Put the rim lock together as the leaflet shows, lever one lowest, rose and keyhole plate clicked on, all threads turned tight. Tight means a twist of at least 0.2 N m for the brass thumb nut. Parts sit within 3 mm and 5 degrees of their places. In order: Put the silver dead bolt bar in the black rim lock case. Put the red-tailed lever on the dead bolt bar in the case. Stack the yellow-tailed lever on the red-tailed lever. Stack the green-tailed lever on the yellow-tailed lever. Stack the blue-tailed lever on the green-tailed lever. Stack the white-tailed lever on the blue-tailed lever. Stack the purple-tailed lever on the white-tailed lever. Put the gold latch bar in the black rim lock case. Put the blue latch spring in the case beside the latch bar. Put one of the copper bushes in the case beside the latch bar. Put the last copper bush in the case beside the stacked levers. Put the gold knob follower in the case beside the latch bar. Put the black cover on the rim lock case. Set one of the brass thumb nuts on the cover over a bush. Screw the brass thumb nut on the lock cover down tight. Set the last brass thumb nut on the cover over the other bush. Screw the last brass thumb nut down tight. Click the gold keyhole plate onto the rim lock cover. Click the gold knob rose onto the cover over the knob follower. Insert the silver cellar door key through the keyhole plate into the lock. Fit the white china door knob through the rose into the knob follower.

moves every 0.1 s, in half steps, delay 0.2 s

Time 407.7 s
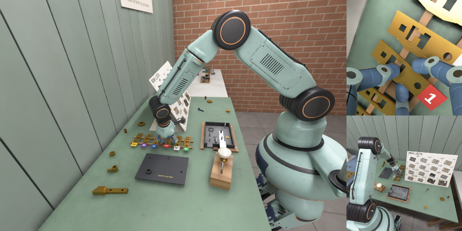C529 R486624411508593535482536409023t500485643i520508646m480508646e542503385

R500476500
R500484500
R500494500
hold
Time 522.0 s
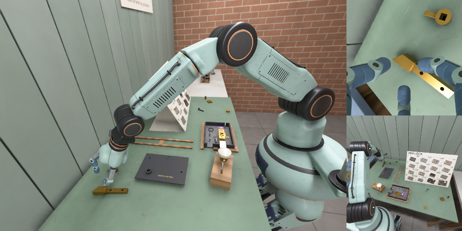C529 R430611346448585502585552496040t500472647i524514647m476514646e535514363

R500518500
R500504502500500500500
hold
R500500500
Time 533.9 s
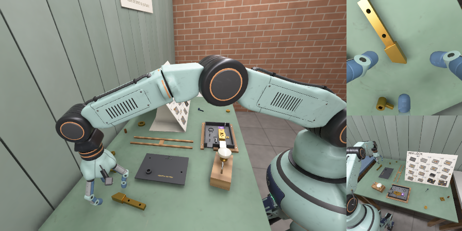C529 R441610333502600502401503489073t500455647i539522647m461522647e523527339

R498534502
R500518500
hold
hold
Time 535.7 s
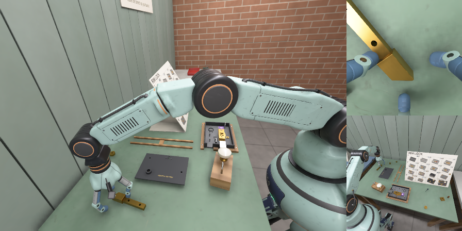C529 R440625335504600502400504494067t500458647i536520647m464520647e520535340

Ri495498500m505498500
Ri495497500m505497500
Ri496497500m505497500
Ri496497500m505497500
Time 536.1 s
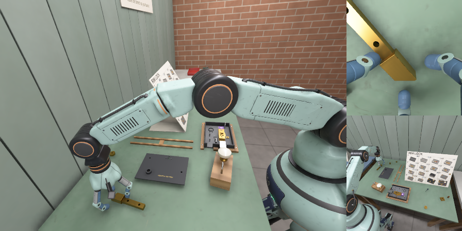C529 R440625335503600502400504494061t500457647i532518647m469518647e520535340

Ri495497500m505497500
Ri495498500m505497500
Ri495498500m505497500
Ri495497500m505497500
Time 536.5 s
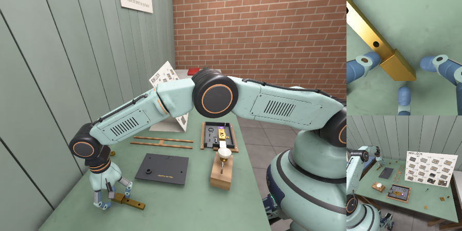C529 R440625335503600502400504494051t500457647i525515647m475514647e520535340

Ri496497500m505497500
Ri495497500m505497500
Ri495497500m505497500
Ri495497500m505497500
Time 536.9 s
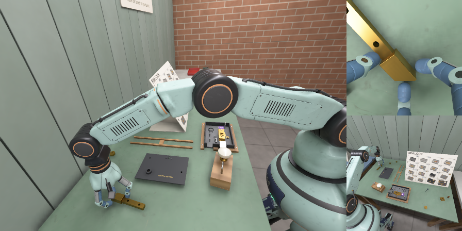C529 R440625335503600502400504494042t500457647i520512647m481511647e520535340

Ri495497500m505497500
Ri495497500m505497500
Ri495497500m505497500
Ri500500499m505497499
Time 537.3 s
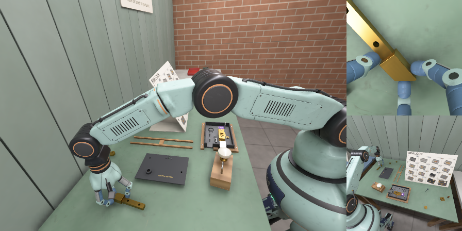C529 R440625335503600502400504494035t500457647i515509647m486508647e520535340

Rt500503499i496498498m504498498
Rt500513497i484491491m515492491
Rt500517496i479488488m519489487
Rt500517496i479488487m520488486
Rt500518495i478488486m522488485
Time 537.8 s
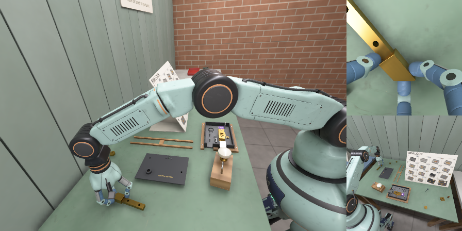C529 R440625335503600502400504494028t500459646i513507646m490505647e520535340

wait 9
R500488500
R500478500
R500474500
R500474500t500519495i477487485m523488484
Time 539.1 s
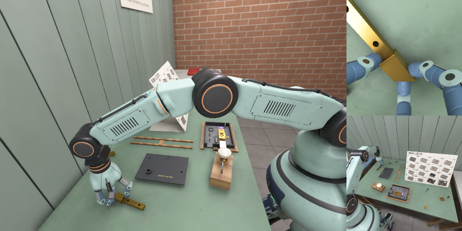C529 R440624335503600502400503494028t500460646i512507646m490505646e520535340

R500480500t500522494i474486482m526486481
Rt500524492i472484479m528485478
Rt500525491i471484477m529484476
hold
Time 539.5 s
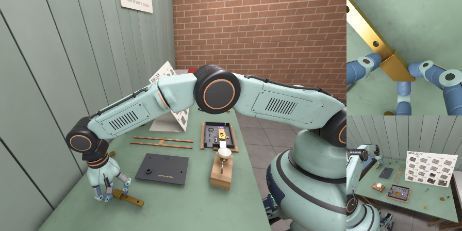C529 R440619335503600502400503494028t500460646i512507646m490505646e521532340

R502496500t500525492m528484477
R502482502
R507468505500496500500
R521458514500488500500
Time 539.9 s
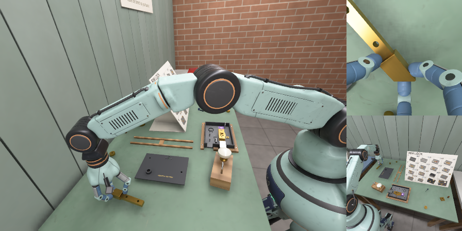C529 R440619335503600502400503494027t500461646i512507646m490506646e521532340

R540456525500480498500
R565466540500468498500
R587482554500456498500
R600488561500450498500
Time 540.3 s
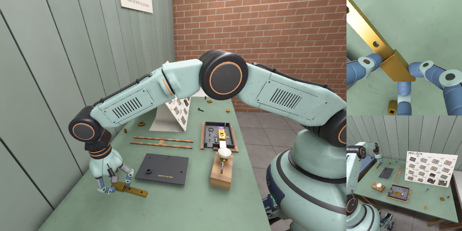C529 R444611338503600502401503486027t500461646i512507646m490506646e525522342

R607490566500446498500
R612490569499444496500
R612490569499442496500
R612490569501442496500
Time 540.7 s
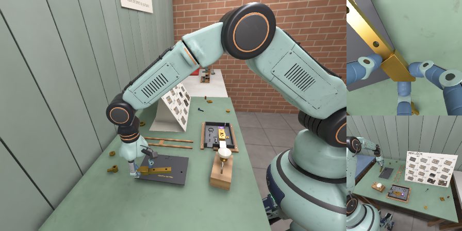C529 R468609353501600503415503447027t500461646i512507646m490506646e542498350

R610490567501444496500
R610492569501444496500
R610492569501444496500
R610490569501442496500i470485477
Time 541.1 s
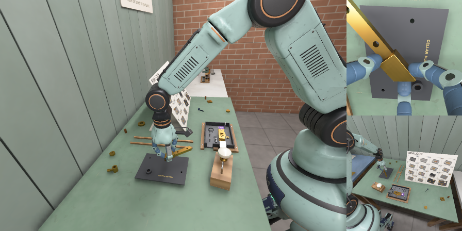C529 R492607367501600503446503416027t500461646i512507646m490506646e557486355

R610490567501442496500
R607492566501444496500
R603492567502446498500
R592498559502454498500
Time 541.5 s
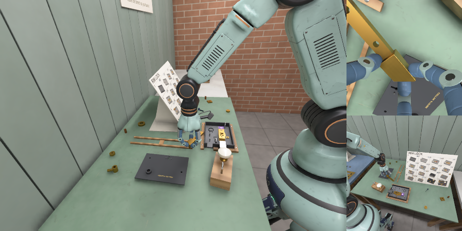C529 R517606382501600503486504401027t500461646i512507646m490506646e572478358

R573508546501462496500
R545528532501474496500
R526546519502486498500
R510546508m528485478
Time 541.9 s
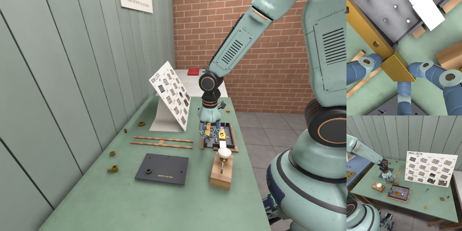C529 R535607393501600503518503402027t500461646i512507646m490506646e577476361

R503534504502498500500
R500518500
R500506500502500500500
hold
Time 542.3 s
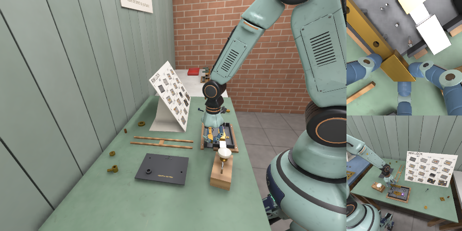C529 R537615395501600504523503403027t500461646i512507646m490506646e572479364

hold
R502504498504502499500
R501510494506502499500
R499512496
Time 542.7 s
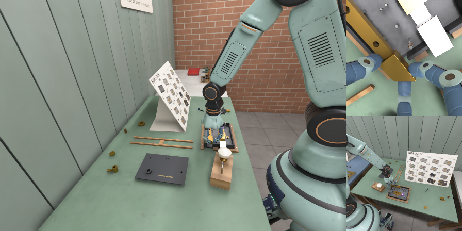C529 R537616395502600504522504403027t500461646i512507646m490506646e571480364

R500510500
R500514502
R502518500
R500520500
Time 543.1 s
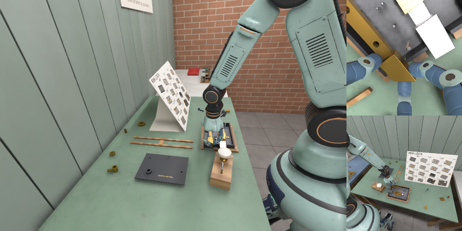C529 R537619394502600506522506403027t500461646i512507646m490506646e570480365

R500518500
hold
R500502500
hold
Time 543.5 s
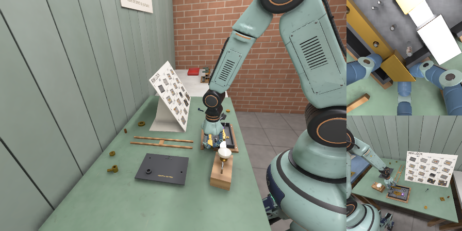C529 R537623394502600506522506403027t500461646i512507646m490506646e566483367

hold
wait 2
Rt500513497i483492490m515492491
R500500500t500499500i499500500m501500500
Rt500498500i502501500m498501500
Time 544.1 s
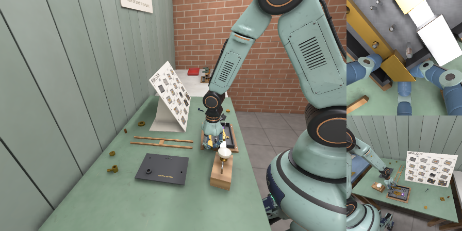C529 R537624394502600506522506403028t500461646i512507646m490506646e566483367

Rt500496500i503502500m497502500
Rt500490500i515508500m487508499
Rt500482500i529516499m471517498
Rt500481500i530517498m476514500
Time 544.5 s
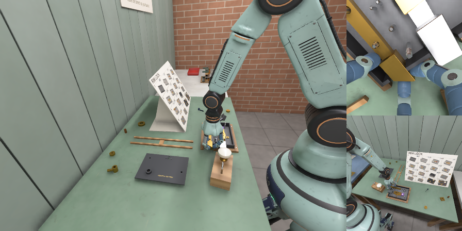C529 R537624394502600506522506403034t500458646i514509646m487508647e566483367

Rt500482499i528516497m486508500
R498502502500500502500t500481498i528516499
Rt500480498i529517501
Rt500480498i529517502
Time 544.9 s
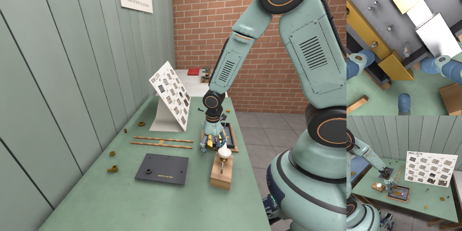C529 R537623394503600506520505402068t500450647i528516641m462522646e566483367

Rt500481498i531518502
Rt500480498i532519503
Rt500480498i534520503
Rt500479498i536521503
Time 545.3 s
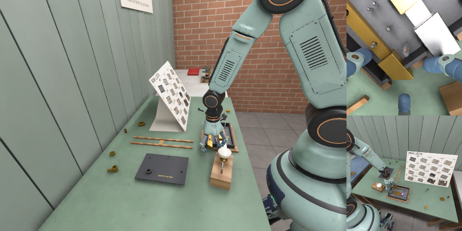C529 R538623394503600506519505402071t500447646i530517641m462522646e566483367

Rt500478498i538522502
Ri538523501
Rt500478497i539523500
Rt500478497i539524499
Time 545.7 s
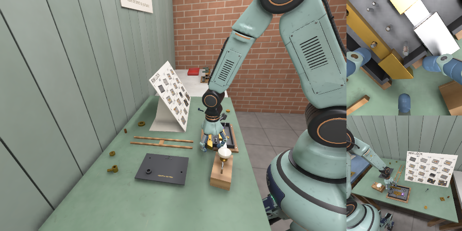C529 R537622394504600505518504402072t500446647i530517644m462522646e566483367

Rt500477496i540524498
Ri541525498
Rt500476496
Ri542526497
Rt500475496i543526496
Ri543527496
Rt500474496i544527496
Ri545528495
Rt500473495
Rt500473495
hold
Rt500472494
hold
Ri544529495
hold
hold
hold
Rt500473495
hold
hold
hold
Ri544530495
hold
hold
hold
Rt500474495
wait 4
Rt500474496
hold
hold
hold
Ri543530495
hold
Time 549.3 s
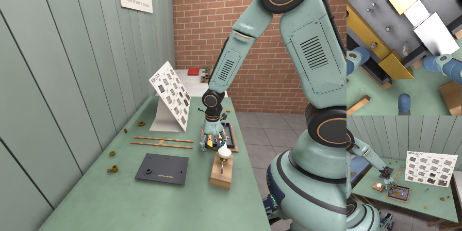C529 R538622394504600506517505402073t500444646i530517644m462522646e566483367

hold
Ri543531495
Rt500475495
hold
hold
hold
hold
Rt500475496
hold
hold
hold
hold
hold
hold
hold
Ri544530495
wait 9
R498496500
R498480500
R496462503501494506500
R496446503499500506500t500482496i538522494
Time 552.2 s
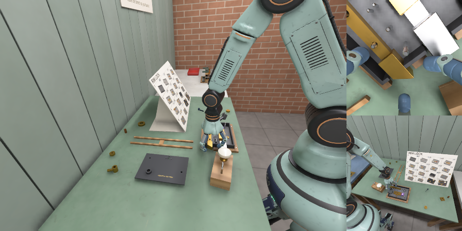C529 R538622394504600505517504402076t500442646i530520645m462522646e567482367

R500440500497514507500t500516503i486488503
R500438500493522507500t500526504i471478506
R500454500495518505500t500526503i472480504
R500468500496512501500t500518500i484489500
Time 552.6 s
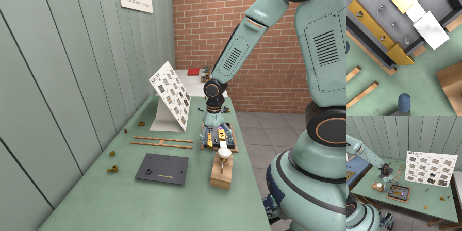C529 R537611394500600505512505401116t500425644i567543642m462522646e576477362

R500486500t500512500
R500496500t500506500i497498500
R500500500
hold
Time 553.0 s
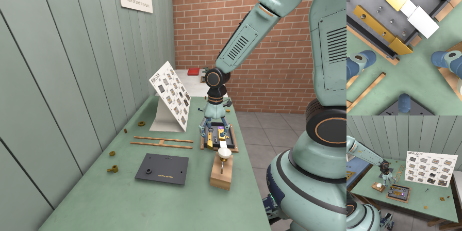C529 R537603394498600502502502400074t500454647i539523646m462522646e582474358

hold
B499497500
B497492500
B495487500
B493481500
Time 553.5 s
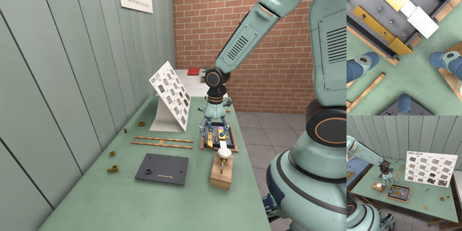C529 R537603394499600502503502400071t500456647i538522646m462522646e582474359

B492477499
B490473499
B489470500
B488467500
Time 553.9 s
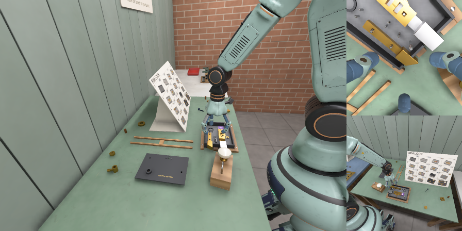C529 R542603401499600502503502400071t500456647i538522646m462522646e586474366

B487465499
B486464499
B486463500
B487464500
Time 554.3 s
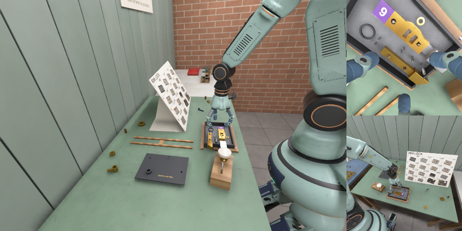C529 R551603416499600502502502400071t500456647i538522646m462522646e596474382

B487466499
B488468499
B489471500
B491474500
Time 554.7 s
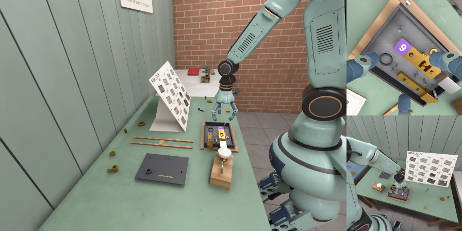C529 R559604429499600502502502400071t500456647i538522646m462522646e603474393

B492479500
B494483499
B496488500
B497493500
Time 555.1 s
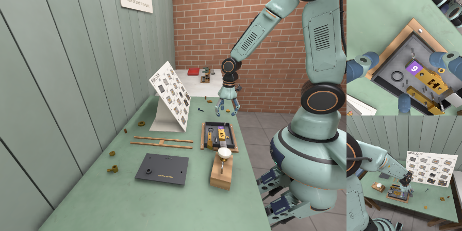C529 R565603440499600502502502400071t500456647i538522646m462522646e609474403

hold
hold
hold
hold
